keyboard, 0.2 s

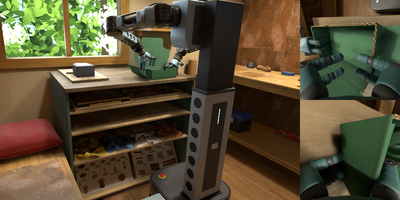R 153 325 1725, -46 83 -31, -68 -55 -49, 13, tips 19 -19 109, 19 10 106, -19 10 106, -19 -16 105. L 15 259 1625, 48 80 36, -65 60 -46, 25, tips 19 21 109, 19 -20 109, -19 -20 109, -19 21 109. Base. Camera 1180, 1 29 96, 100 -4 0

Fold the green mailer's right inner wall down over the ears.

R> r3 x12 L> z4
